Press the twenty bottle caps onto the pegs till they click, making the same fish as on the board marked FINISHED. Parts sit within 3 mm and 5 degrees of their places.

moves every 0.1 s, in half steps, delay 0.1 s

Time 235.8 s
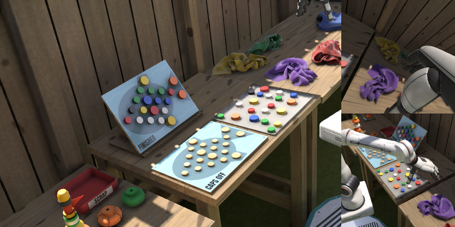C528 R639654718499600500441500580136t521485675i530648677m506649678r482650673l460647646e666590592

hold
B496502500
B486509500
B473517500
B462525500
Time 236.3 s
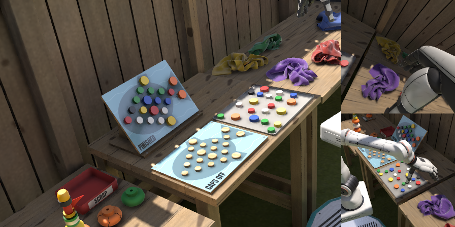C528 R640654715499600499441500580136t521485675i530648677m506649678r482650673l460647646e666590590

B455529500
B453530500
B456528499
B463524499
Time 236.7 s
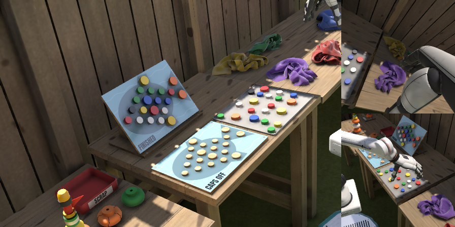C528 R641653691499600500441500580136t521484675i530648677m506649678r482650673l460647646e667590568

B474517500
B487508500
hold
hold
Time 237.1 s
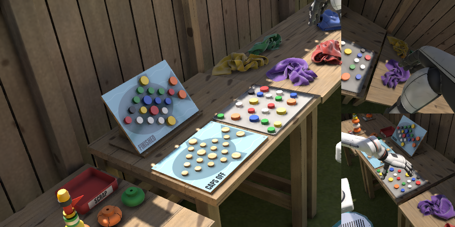C528 R642653679499600500441499581136t521484675i530648677m506649678r482650673l460647646e668590553

hold
hold
hold
hold
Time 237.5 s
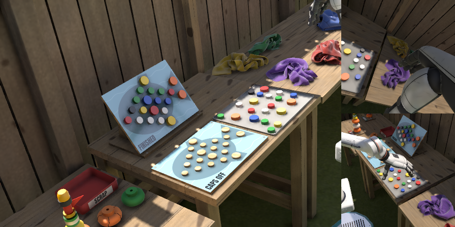C528 R642654680499600500441500581136t521484675i530648677m506649678r482650673l460647646e668590554

hold
Ri499500500m500496500
Ri497500500m500472496r500482502l500495503
Ri494500500m501433475r500445491l503462510
Ri493500499m502422441r502414454l509421491
Rm503445436r504428429l510415450
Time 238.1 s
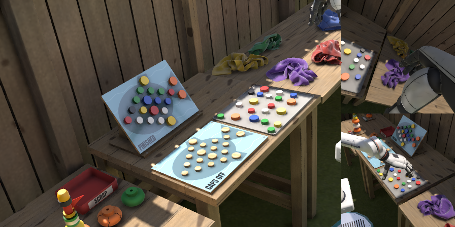C528 R642654680499600500441500581126t521485675i527648677m506616672r482627674l461637651e668590554

Rm502479455r503465437l506449435
Rr501494465l501487449
R500500500m500500494r500501488l500501483
Rt500501500i499501500r500501494l501502492
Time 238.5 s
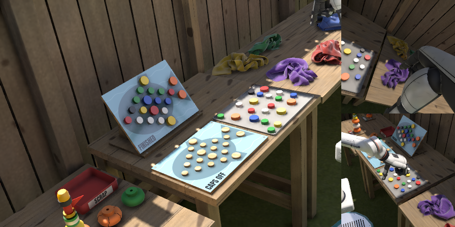C528 R642654680499600500441500581097t521484675i522643678m509562608r486556599l469554592e668590554

R488502496500502500500t500506501i499495500l501501497
R472506490500504500500t500511501i500490500
R453518484500508500500t500515501i500488500
R439528481500512500500t500513501i500489500
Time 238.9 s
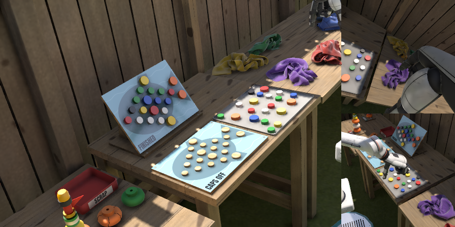C528 R639654680499600499442500582088t522490676i521637678m508562605r486557594l470555585e669590553

R429540478502514499500t500513500i500488500
R426548475503514501500t500512500i500488500
R426556475501514502500t500511500i500489500
R429560478501514502500t500511500i500488500
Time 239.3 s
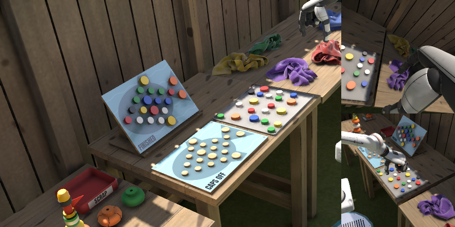C528 R625663675500600500451501587063t522507677i521622678m508562605r486557594l470555585e673590550

R429566478501516502500t500510500i500488500
R432570478501516502500t500509500i500495500
R439574481501516502500t500510500i500495500
R446578484501516502500t500503499i500494499m500500499l500500499
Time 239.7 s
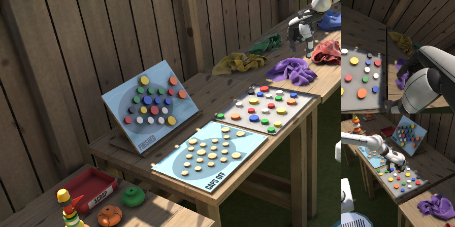C528 R610677670500600499461501592044t522520677i521609678m508562605r486557593l470555585e675590554

R457570486501512502500t500499500i500499500m501500500
R471558489501510502500t500502500i500499500
R487534495t500510499i501492499m500500499r500500499l501500499
R496514498t500501500i500499500m499500500
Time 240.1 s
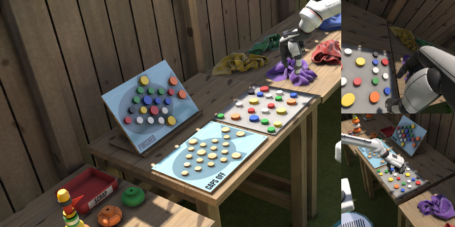C528 R600692667500600500470500595040t522523677i522607678m509562605r486557593l469555584e673589561

Rt499500500r500500501l501500500
Rm500500501r500500501l500500501
hold
hold
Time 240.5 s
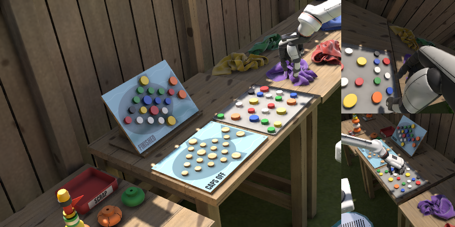C528 R599694667500600500471500596036t521526676i522606678m509562605r486557594l470555585e672589562

R503498501
R504498502500502500500
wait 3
R502504499
R502518499e500518500
